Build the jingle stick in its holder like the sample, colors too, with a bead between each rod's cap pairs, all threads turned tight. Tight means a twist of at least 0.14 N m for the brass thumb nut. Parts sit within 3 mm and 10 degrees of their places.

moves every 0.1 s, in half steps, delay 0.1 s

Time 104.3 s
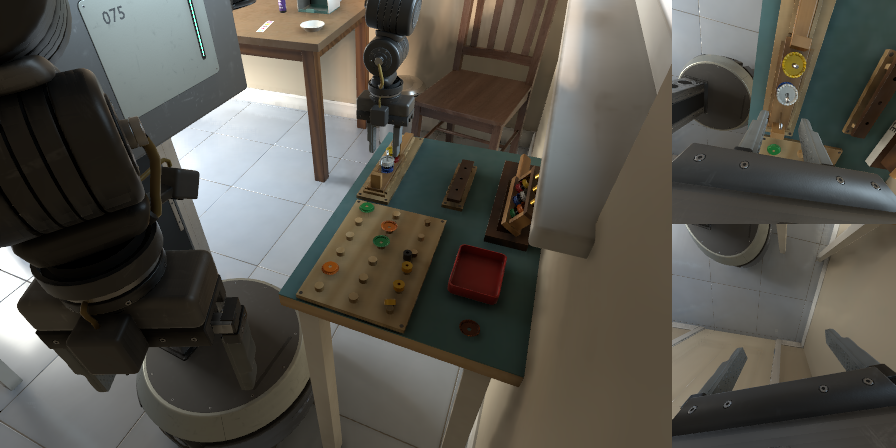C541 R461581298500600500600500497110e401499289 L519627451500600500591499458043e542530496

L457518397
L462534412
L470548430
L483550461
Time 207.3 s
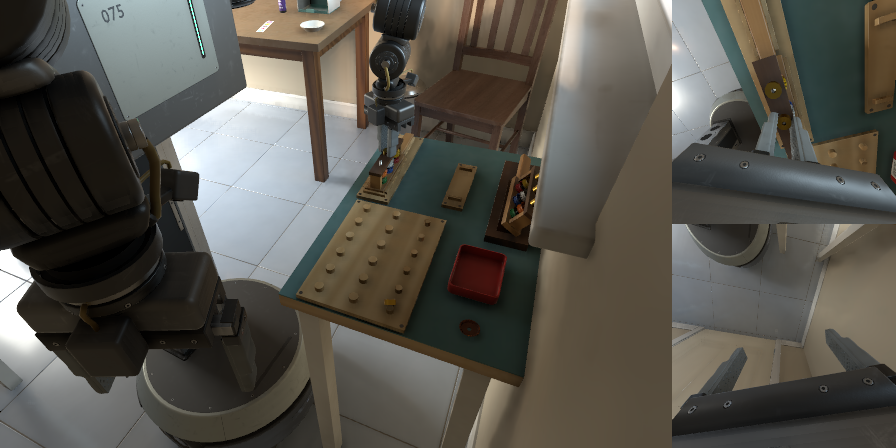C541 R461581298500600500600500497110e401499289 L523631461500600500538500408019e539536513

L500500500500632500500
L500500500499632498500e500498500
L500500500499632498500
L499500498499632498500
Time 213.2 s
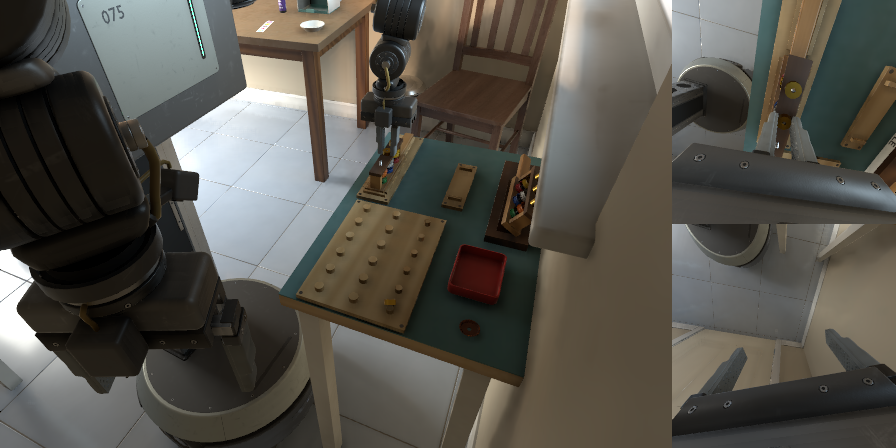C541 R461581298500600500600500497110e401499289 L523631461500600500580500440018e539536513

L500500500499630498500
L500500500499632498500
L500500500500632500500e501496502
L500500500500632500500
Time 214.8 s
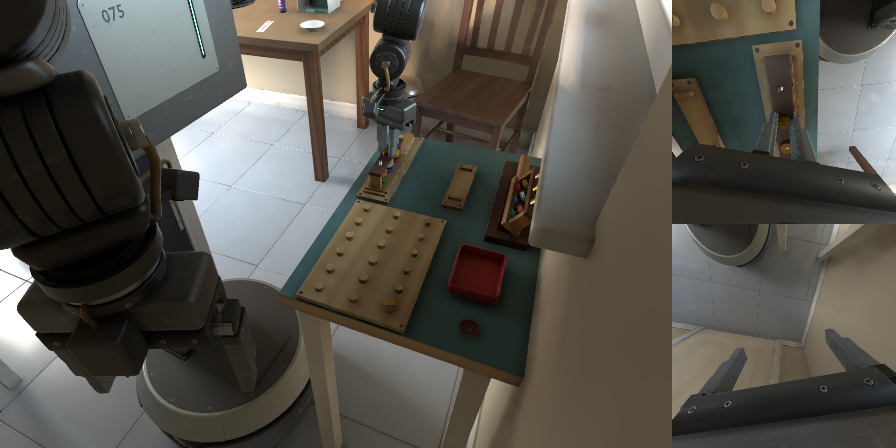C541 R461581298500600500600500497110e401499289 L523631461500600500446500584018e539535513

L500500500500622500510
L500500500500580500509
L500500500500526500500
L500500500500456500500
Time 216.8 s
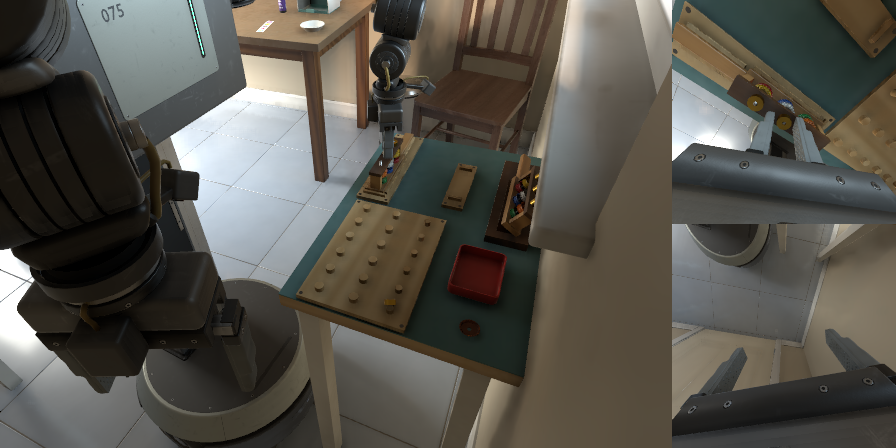C541 R461581298500600500600500497110e401499289 L523631461500600500521500402027e539536513

L500498500500370500500
L498500501501370502500
L498500501500368500500e501502502
L500500500500368500500
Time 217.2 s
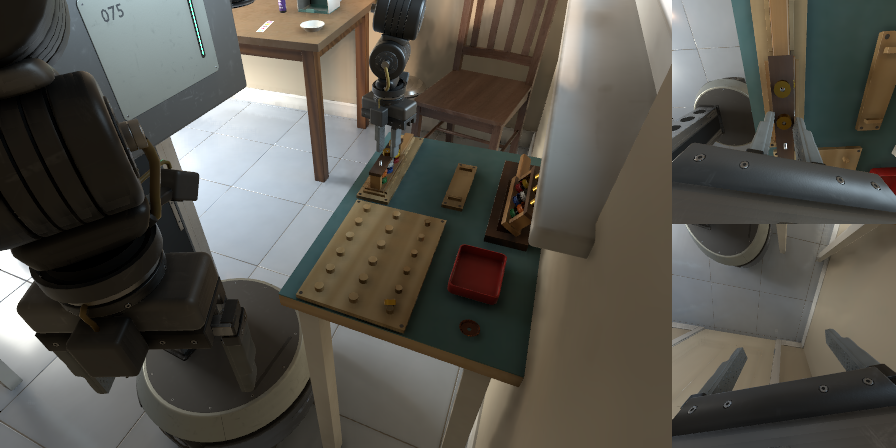C541 R461581298500600500600500497110e401499289 L523631461500600500588500453027e539536513

L500500500500368500500e500496496
L499500498500370500500
L500500500500370500500
L500500500498370501500
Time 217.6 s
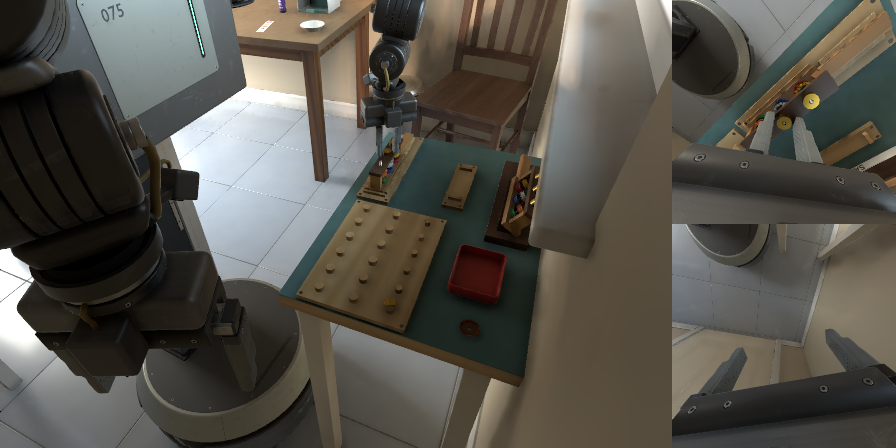C541 R461581298500600500600500497110e401499289 L523631461500600500596500527027e539536513

L500500500498376501484e499498503
L498500501500416500500
hold
L500498500
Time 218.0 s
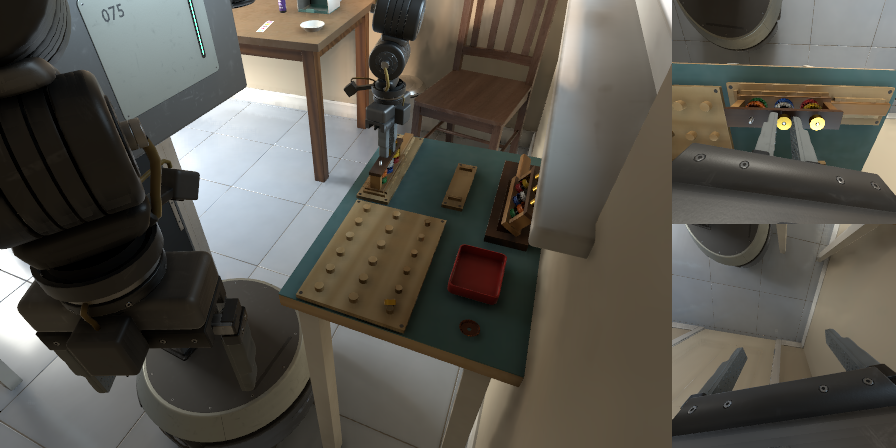C541 R461581298500600500600500497110e401499289 L523631461500600500557500582019e539536513

hold
L500498500500500500492
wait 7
L500498500500548500500
L500496500500598500500
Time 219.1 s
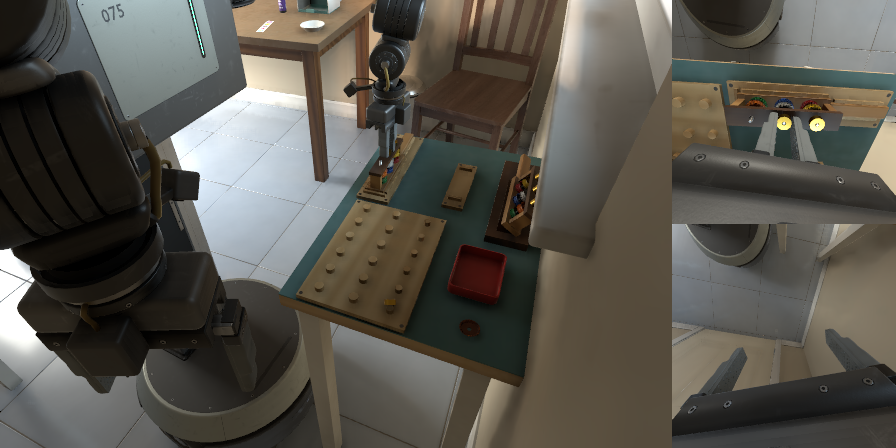C541 R461581298500600500600500497110e401499289 L523631461500600500558500581019e539536513

L500498500500626500500e499496498
L498498501500630500500
L500498500500630500500
L500498500500634500500
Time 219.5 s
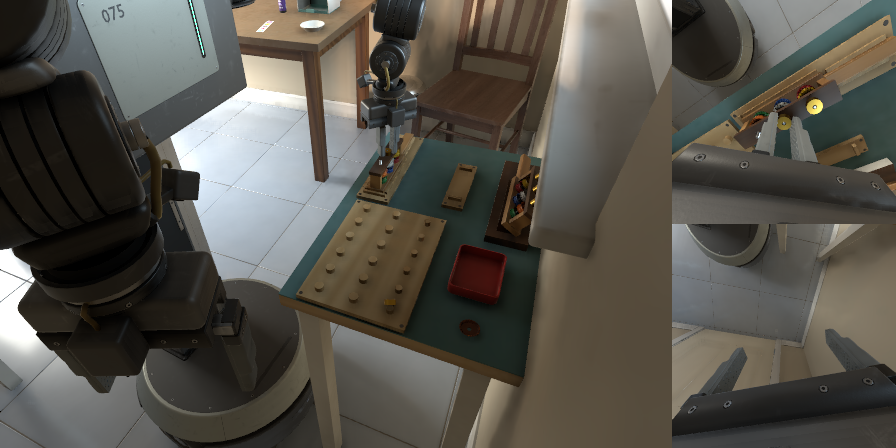C541 R461581298500600500600500497110e401499289 L523631461500600500597500525019e539536513

L500498500500630500500e500498500
L498500501499630498500
L498498501499632498500
L500498500499632498500e499496498
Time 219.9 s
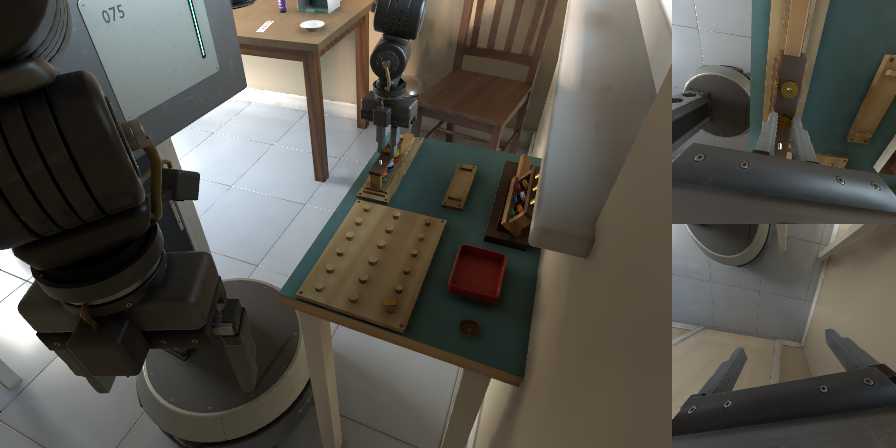C541 R461581298500600500600500497110e401499289 L523631461500600499574500432019e539537514

L500498500502632499500
L500500500502630499500
L500498500500632500500
L500498500500632500500e500496500
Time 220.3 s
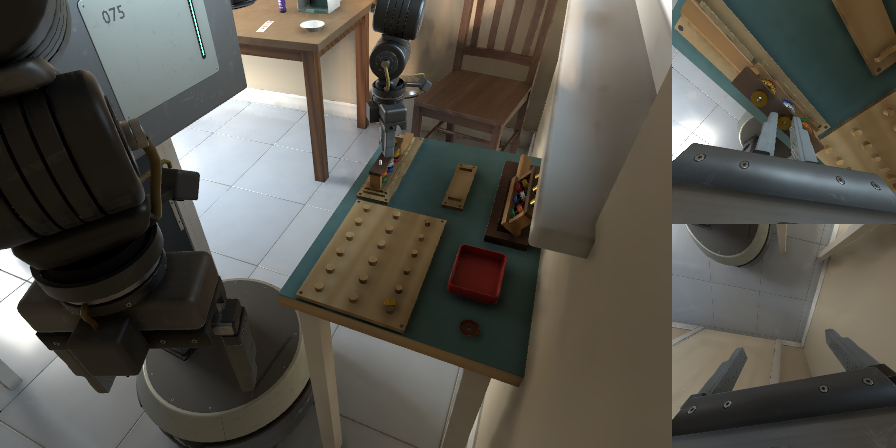C541 R461581298500600500600500497110e401499289 L523631461500600500506500400019e539536513

L500498500500632500500
L499498498499630498500
L499498498500630500500e501500502
L500498500500632500500
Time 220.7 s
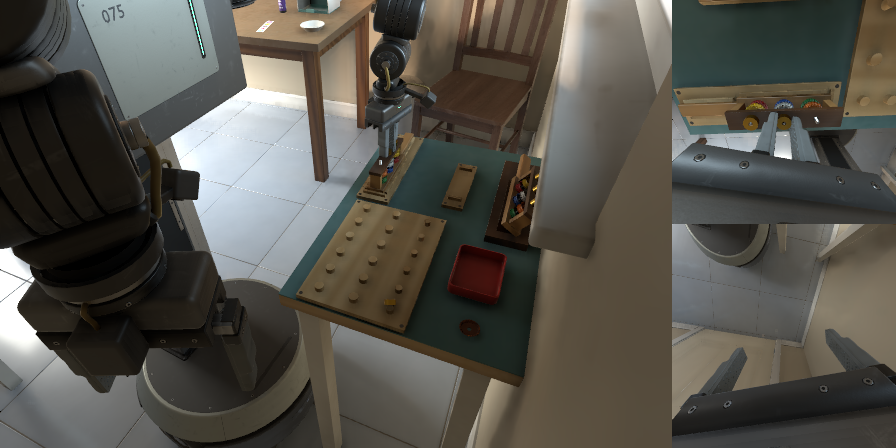C541 R461581298500600500600500497110e401499289 L523631461500600500420500440019e539536513

L500498500500632500500e500496500
L498500501499632498500
L498500501500632500500
L498500501500632500500e500494500
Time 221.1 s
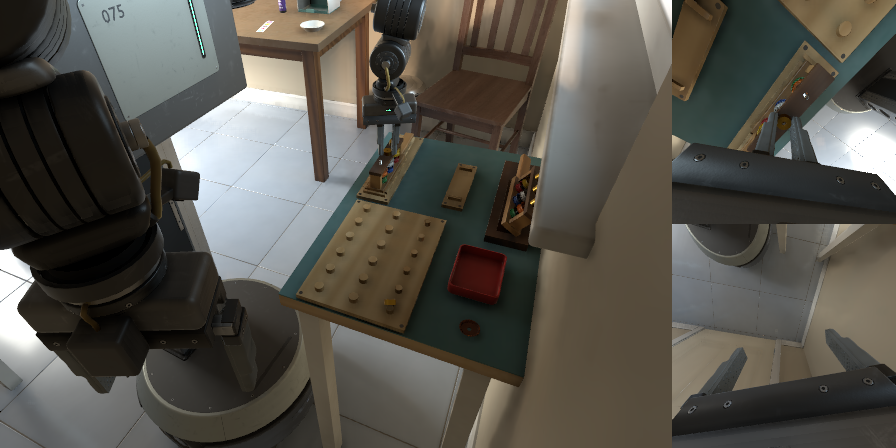C541 R461581298500600500600500497110e401499289 L523631461501600500403501523019e539536513

L500498500500632500500
L499498498500632500500
L500498500500630500500
L500498500500622500510
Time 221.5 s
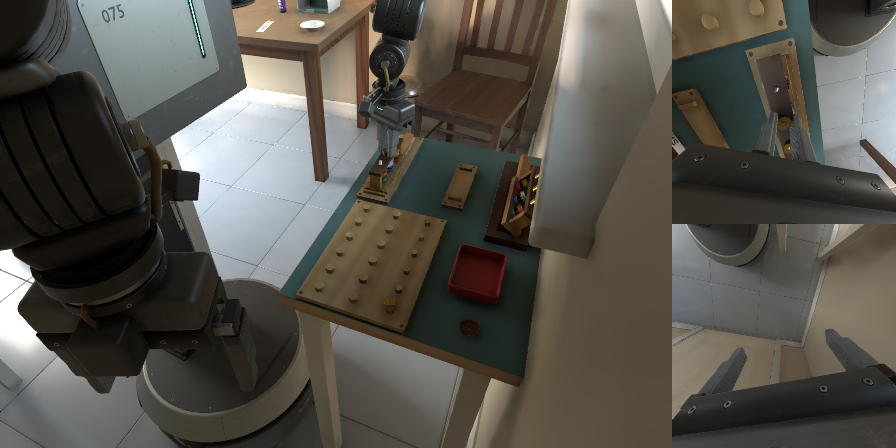C541 R461581298500600500600500497110e401499289 L523631461500600500455500589019e539536513

L500498500500580500508
L499498498500526500500e500496496
L498500501500456500500
L500500500500404500500
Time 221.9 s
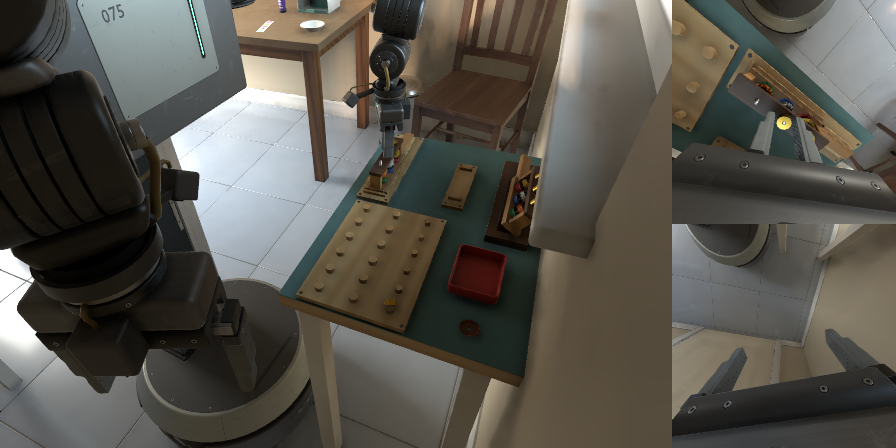C541 R461581298500600500600500497110e401499289 L523631461500600500496500600027e539536513

L500500500500376500500e501500502
L500500500500370500500
L500500500500368500500e501494497
L500500500500370500500
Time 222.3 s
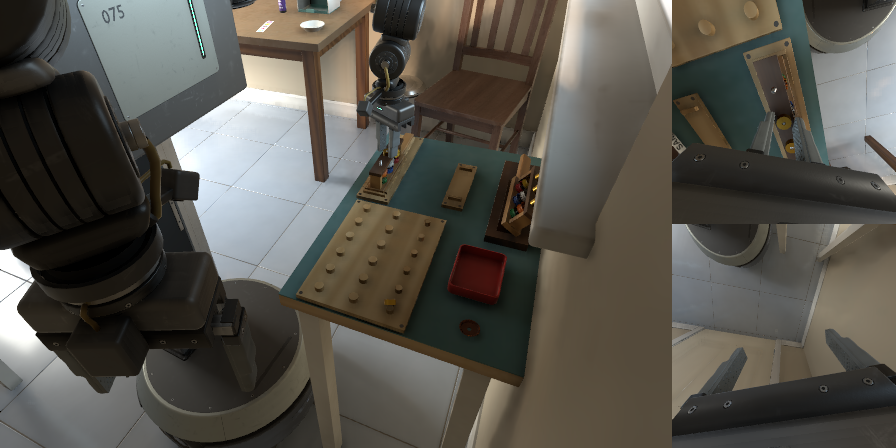C541 R461581298500600500600500497110e401499289 L523631461500600500425500566027e539536513

L500498500498370501500
L498500501498370501500e498500501
L498500501500370500500
L500500500500370500500
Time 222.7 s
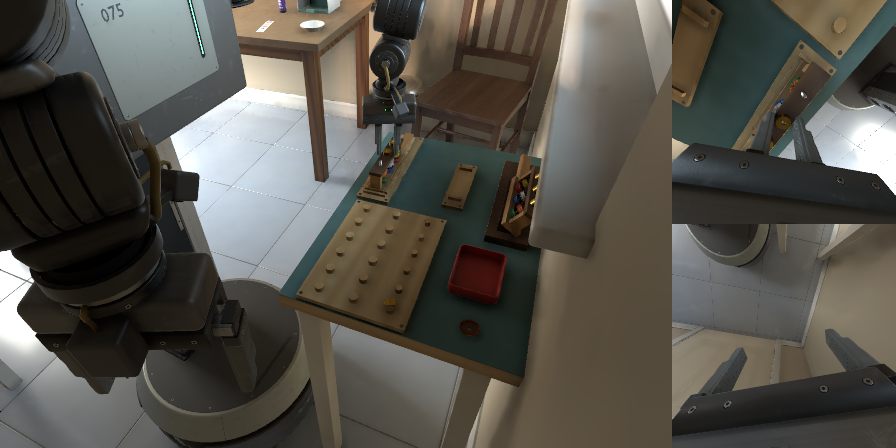C541 R461581298500600500600500497110e402499289 L523631461500600499400500496027e539536513

L500498500500368500500
L500500500500370500500e501498502
L500500500500370500500
L500500500500370500500
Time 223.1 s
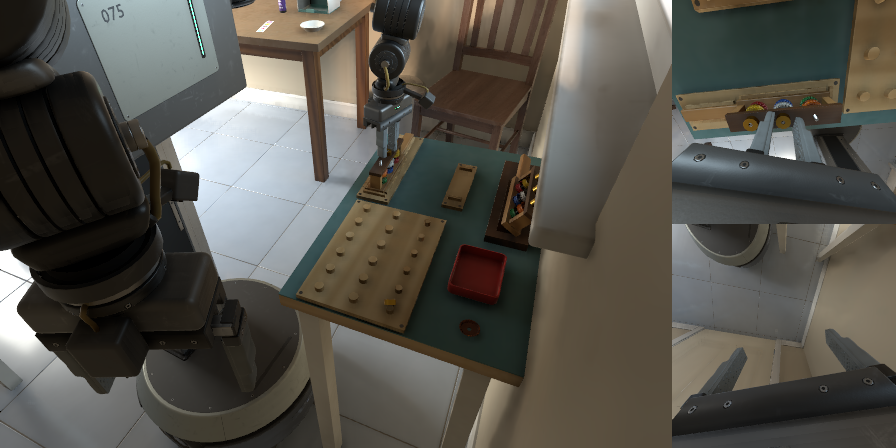C541 R461581298500600500600500497110e401499289 L523631461500600500447500415027e539536513

L500498500500370500500e501498502
L500500500500368500500
L500500500500368500500
L500500500498370501500e499498503
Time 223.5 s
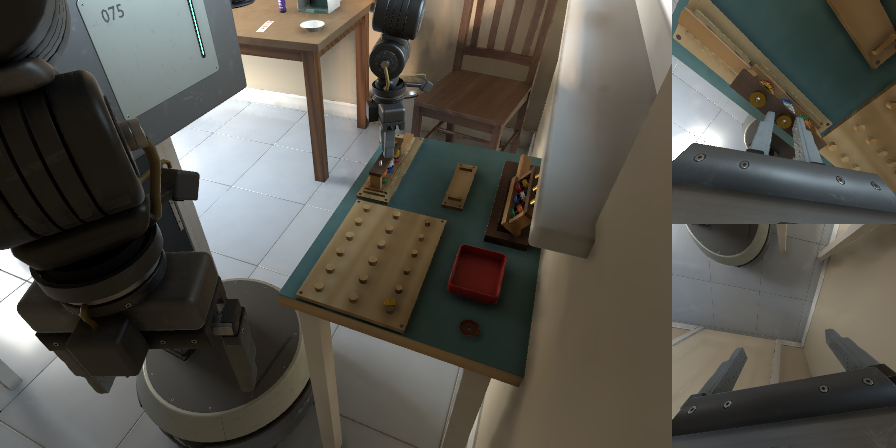C541 R461581298500600500600500497110e402499289 L523631461500600500521500402027e539536513

L500500500498370501500
L498500501501370502500
L498500501501368502500e500498496
L500498500500370500500
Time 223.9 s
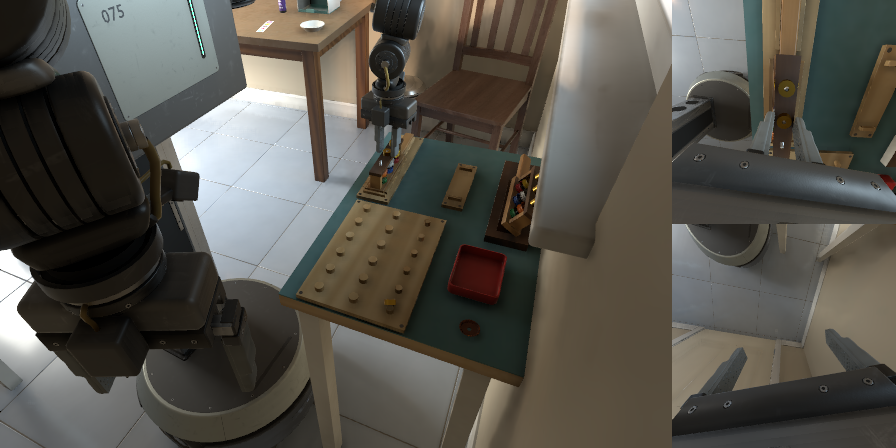C541 R461581298500600500600500497110e401499289 L523631461500600500588500453027e539536513

L502498499500368500500
L500498500500368500500
L500500500500368500500e501500502
L500500500500378500485
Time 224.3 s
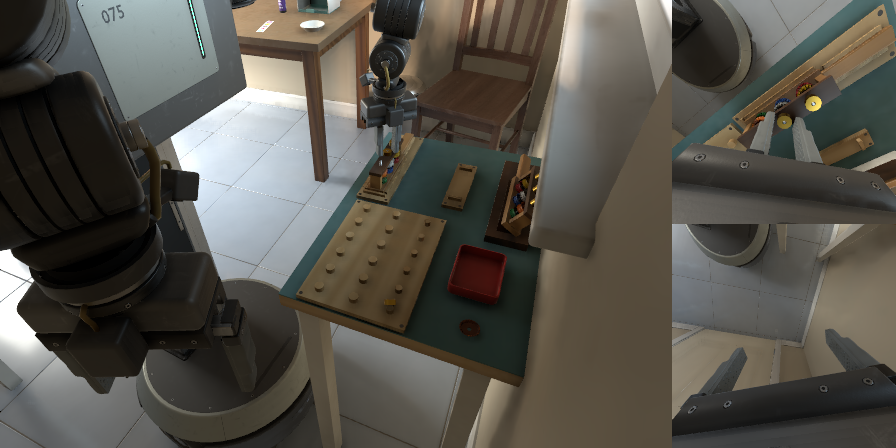C541 R461581298500600500600500497110e401499289 L523631461500600500588500547027e539536513

L500500500500418500500
L500500500500462500500
hold
hold
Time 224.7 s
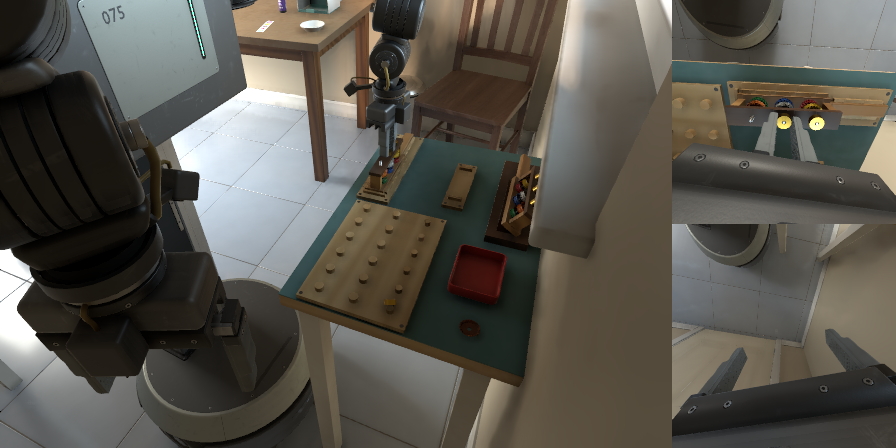C541 R461581298500600500600500497110e401499289 L523631461500600500557500582019e539536513

L500500500500500500492
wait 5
L500502500
hold
hold
L500502500500550500500e501498502
L500502500500598500500
L500502500500628500500e501496502
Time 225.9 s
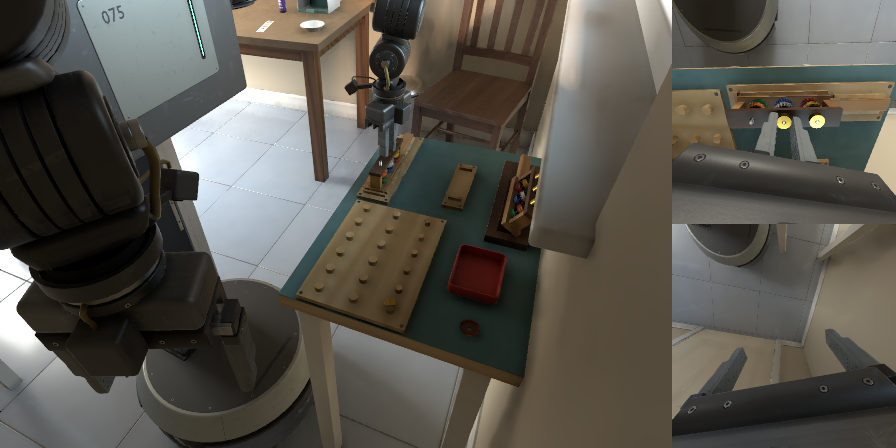C541 R461581298500600500600500497110e401499289 L523631461500600500578500563019e539536513

L500502500500632500500
L500502500500632500500
L500502500500634500500e500502500
L500502500500632500500
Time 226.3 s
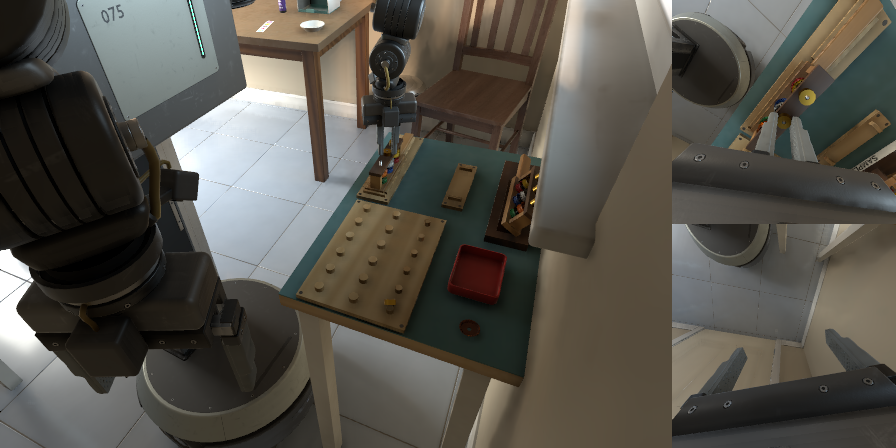C541 R461581298500600500600500497110e401499289 L523631461500600500600500491019e539536513

L500502500500634500500
L500502500500632500500e500498496
L500502500500632500500
L500502500500630500500
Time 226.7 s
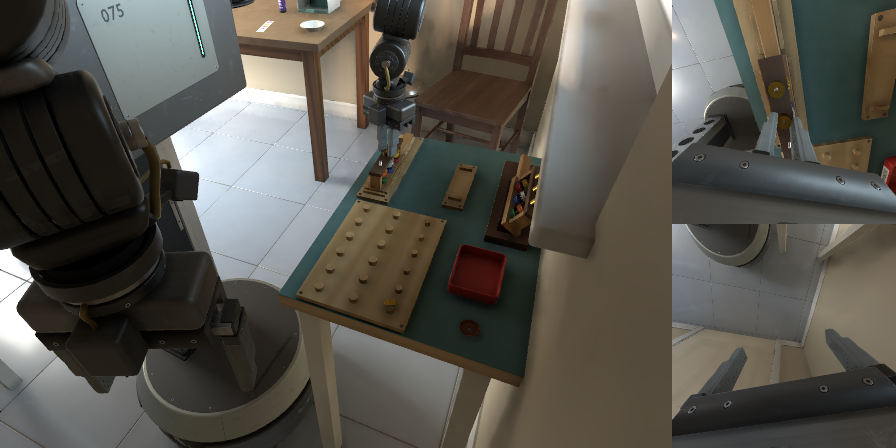C541 R461581298500600500600500497110e401499289 L523631461500600500556500417019e539536513

L500502500500632500500
L500502500499632498500e500496500
L500502500499632498500
L500502500500632500500
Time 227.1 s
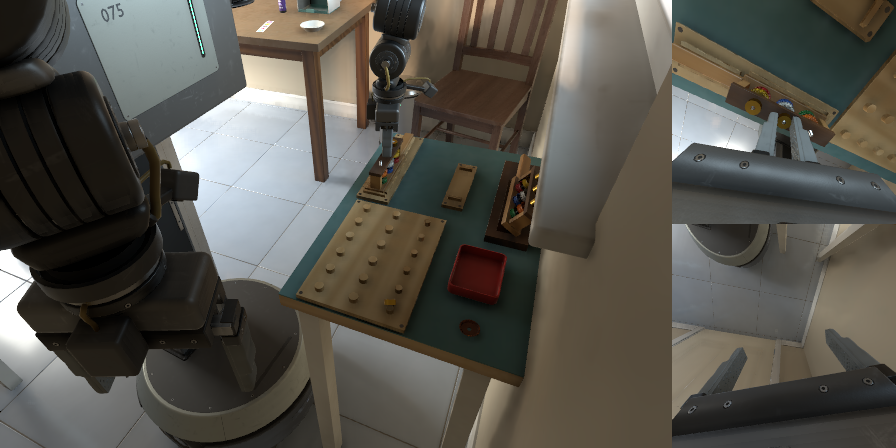C541 R461581298500600500600500497110e401499289 L523631461500600500462500408019e539536513

L500502500500628500500
L500502500500606500500
L500502500500580500500e500496496
L500502500500564500500
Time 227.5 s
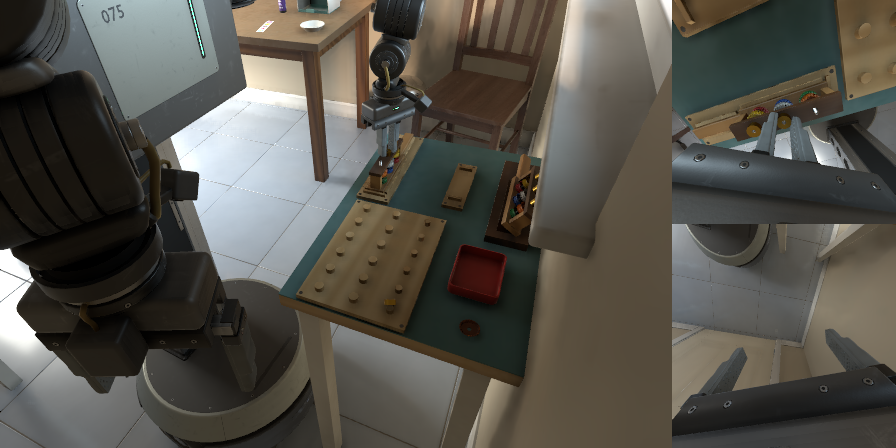C541 R461581298500600500600500497110e401499289 L523631461500600500410500456019e539536513

L500502500500558500500
L500502500500558500500
L500502500500558500500
L500502500500560500500
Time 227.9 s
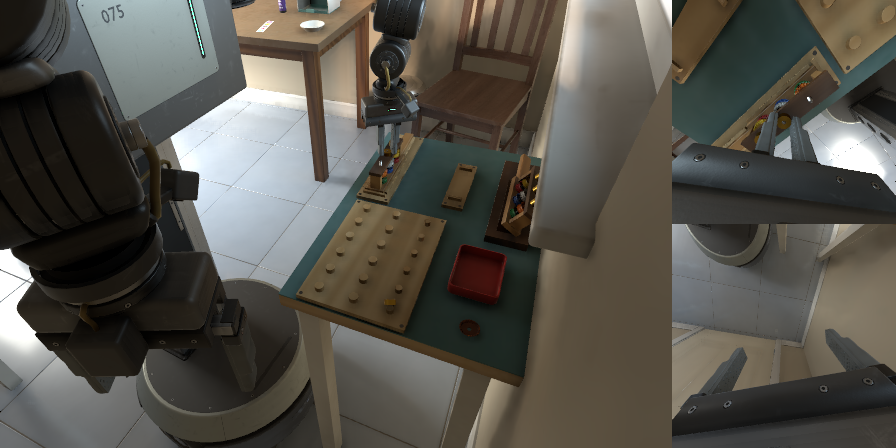C541 R461581298500600500600500497110e401499289 L523631461500600500400500494019e539536513

L500502500500560500500
L500502500500558500500
L500502500500558500500
L500502500500560500500e500498496
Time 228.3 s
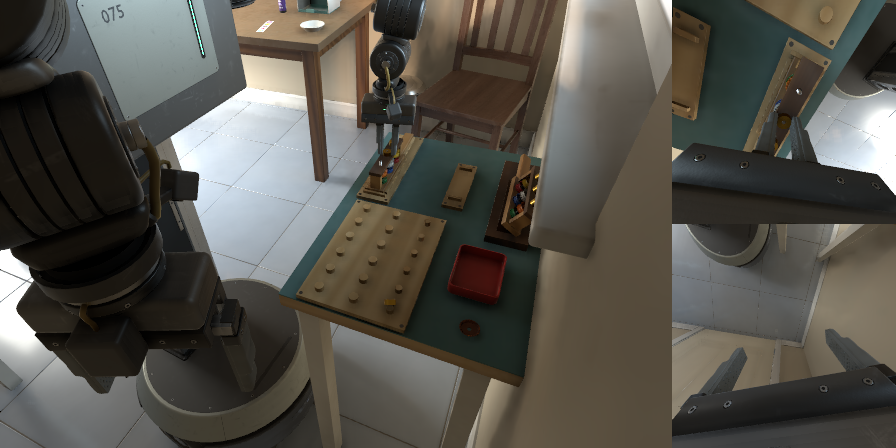C541 R461581298500600500600500497110e401499289 L523631461500600500405500532019e539536513

L500502500500558500500
L500502500500546500500
L500502500500532500500
L500502500500522500500
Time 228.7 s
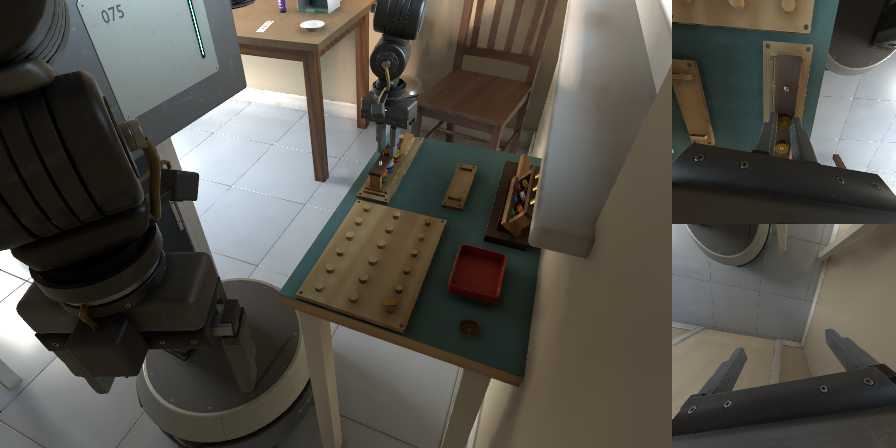C541 R461581298500600500600500497110e401499289 L523631461500600500420500560018e539536513

L500502500500520500500
L500500500500520500504
L500500500500522500500
L500500500500534500500
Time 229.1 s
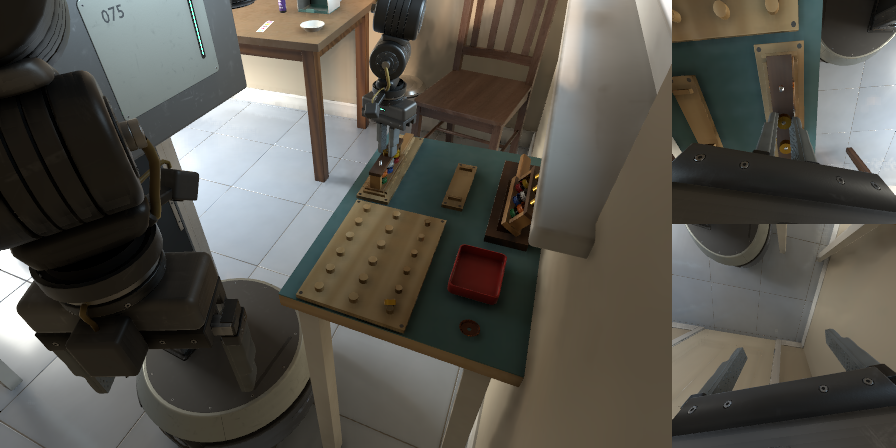C541 R461581298500600500600500497110e401499289 L523631461500600500429500570018e539536513

L500500500500546500500
L500500500500500500500
hold
hold
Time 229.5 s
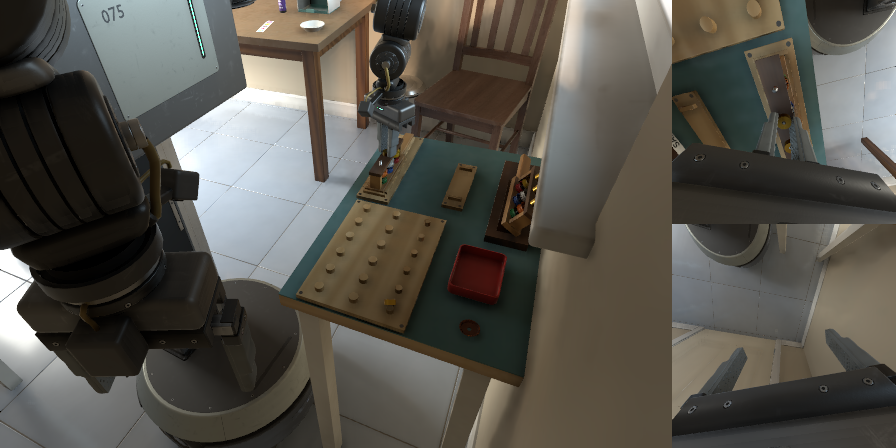C541 R461581298500600500600500497110e401499289 L523631461500600500435500576018e539537513

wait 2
L500500500500500500500
L500500500500512500500
L500500500500524500500
L500500500500522500500
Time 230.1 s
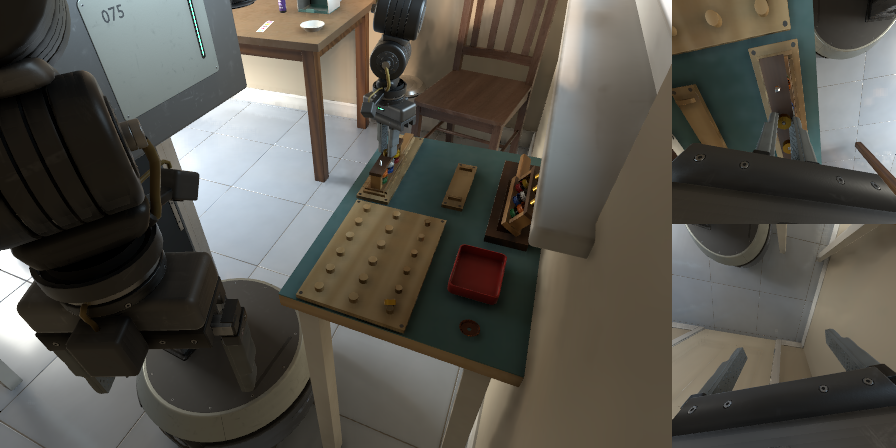C541 R461581298500600500600500497110e401499289 L523631461500600500437500577018e539537513

hold
hold
hold
L500500500500502500512
hold
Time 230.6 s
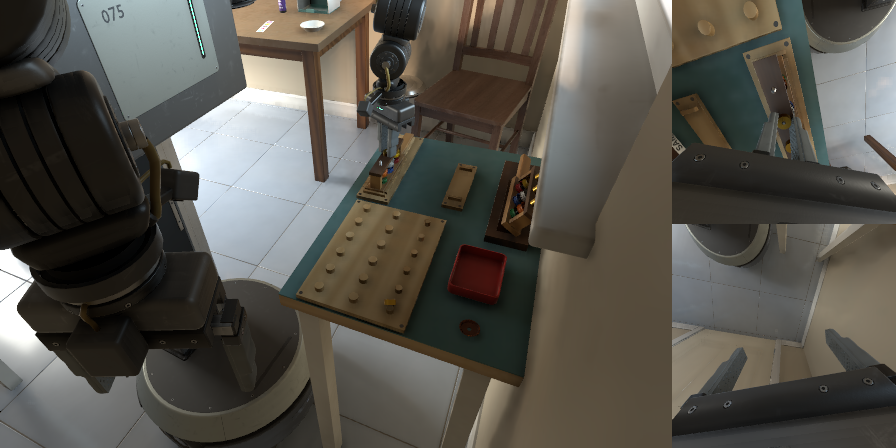C541 R461581298500600500600500497110e401499289 L523631461500600500442500581018e539537513

hold
hold
hold
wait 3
L498484494
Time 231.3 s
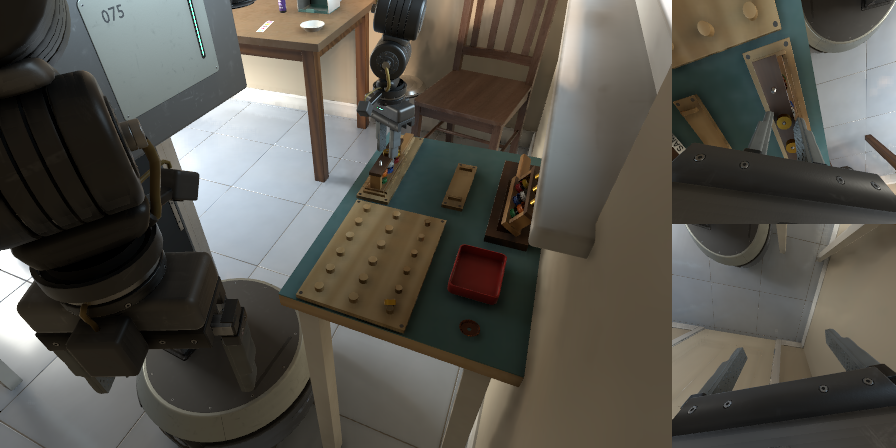C541 R461581298500600500600500497110e401499289 L523631461500600500443500582030e539537513

L498470484498498501500
L495464453492490507500
L494472421487478516500e507482467
L491486397482468522500
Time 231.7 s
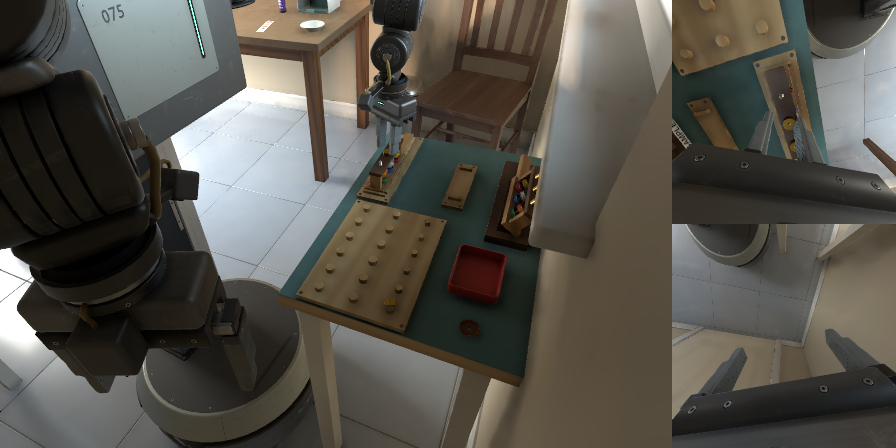C541 R461581298500600500600500497110e401499289 L522626453495600496437500578030e540534510

L492500383479464523500
L491510379475464524500
L492512381474464521500
L490514382473464519500
